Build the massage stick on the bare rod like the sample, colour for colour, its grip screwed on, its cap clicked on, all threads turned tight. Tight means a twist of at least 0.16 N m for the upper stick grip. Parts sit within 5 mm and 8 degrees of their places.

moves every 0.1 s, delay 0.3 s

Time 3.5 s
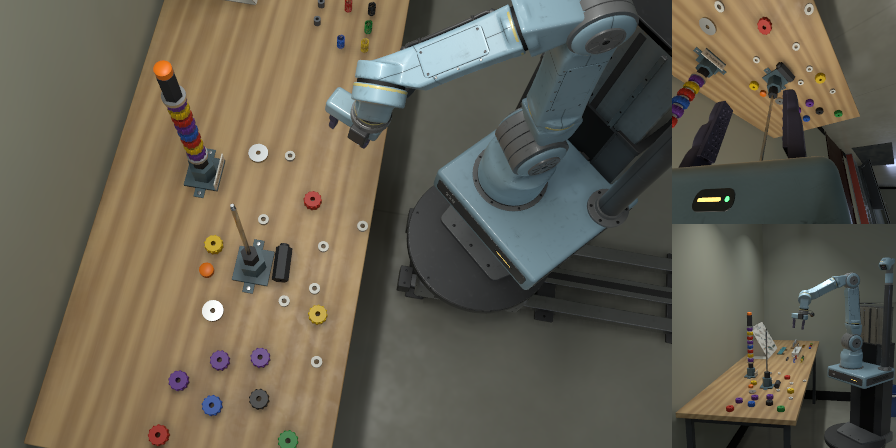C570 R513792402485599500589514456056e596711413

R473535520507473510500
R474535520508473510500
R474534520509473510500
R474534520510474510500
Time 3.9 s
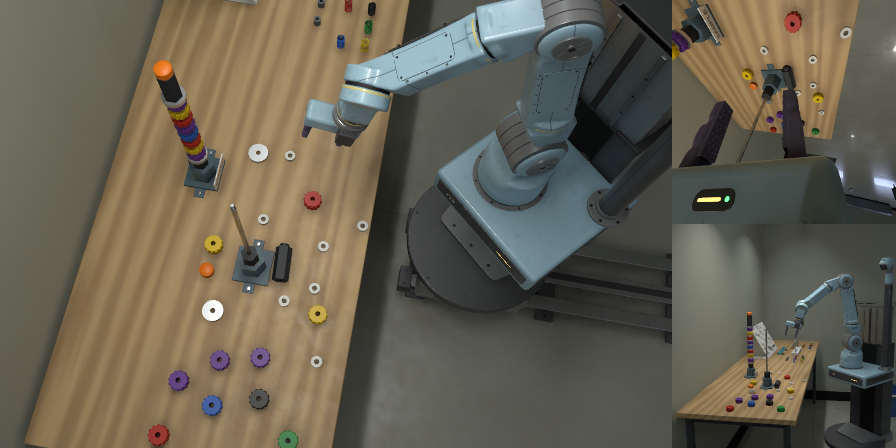C570 R502808410471596500596529497056e585712410

R473535519511474510500
R473535519512474510500
R473535520513475510500
R474535520514475510500
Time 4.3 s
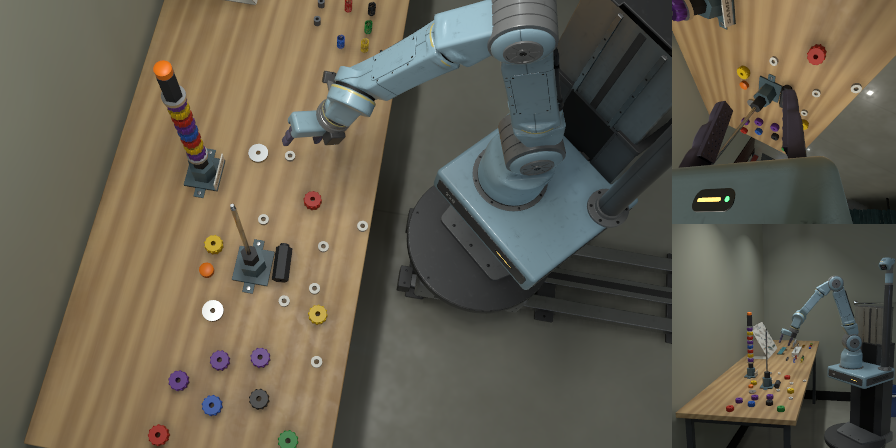C570 R491823418458591500584539538056e569717413

R474534519515476510500
R473534519516476510500
R473535519516477510500
R474535520517478510500
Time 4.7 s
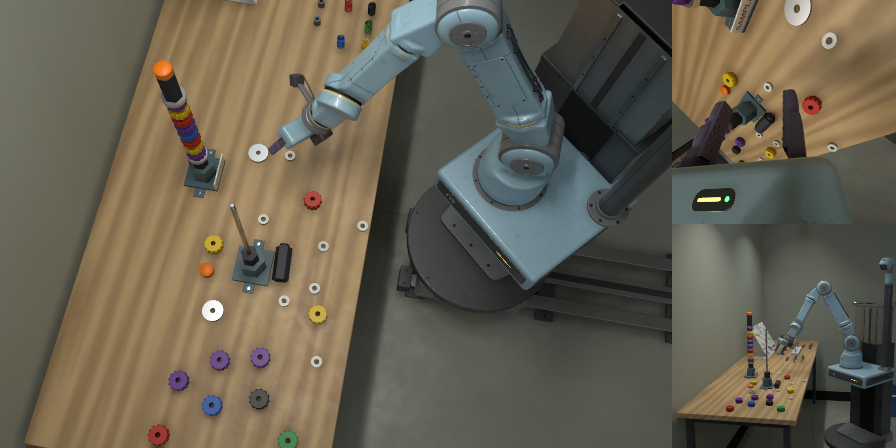C570 R479838426445584501558537573056e552725426

R475535519518478510500e460534502
R476535518518479509500e459536489
R477534517518481509500e461538485
R483526512514486507500e471532485
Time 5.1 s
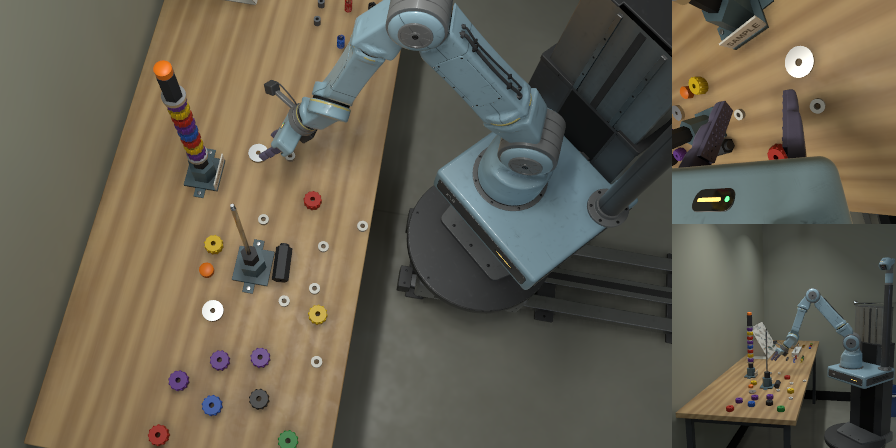C570 R468853434434575500524521595056e534739431

R490517508510491505500e480522486
R495508504505496503500e490511491
hold
hold
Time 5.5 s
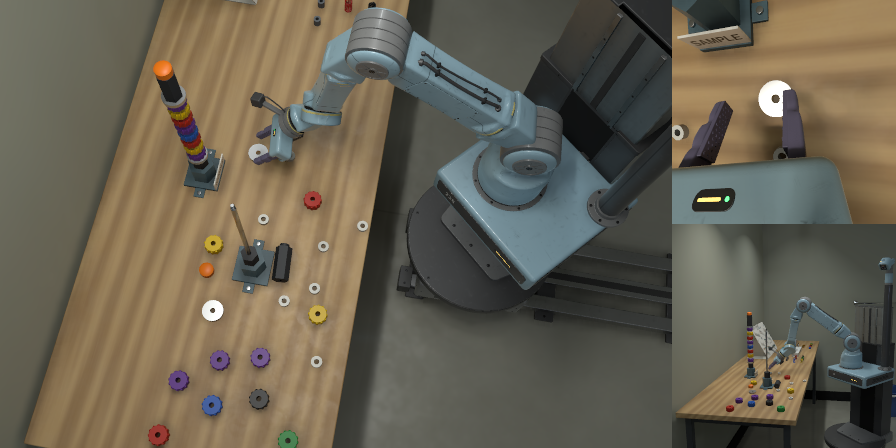C570 R461864440426568500501501600056e522752424

hold
R499504501
R498508502
R497512503
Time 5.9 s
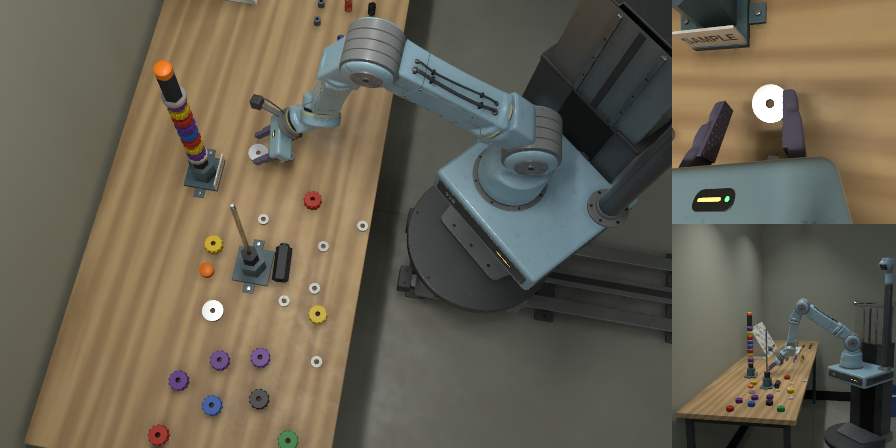C570 R460865440426567500500500600056e521753424

R497514502
R498513501
R499510501
R500505500
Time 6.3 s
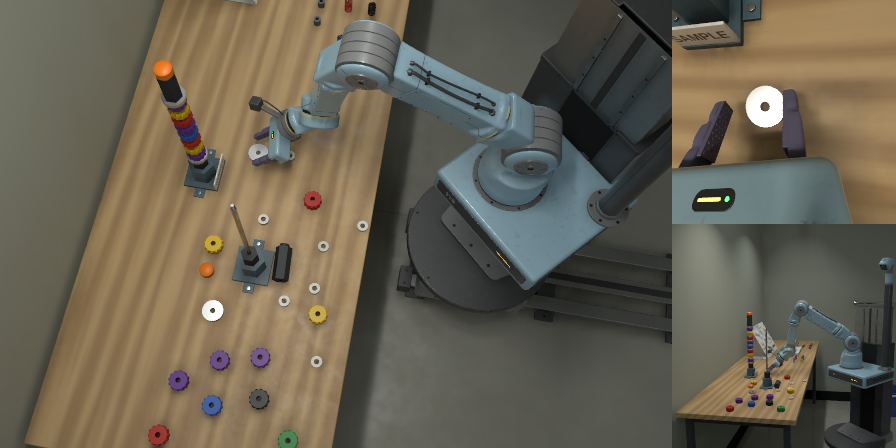C570 R459870441426567500500500600056e518758424

hold
hold
R500500500500500500478
hold
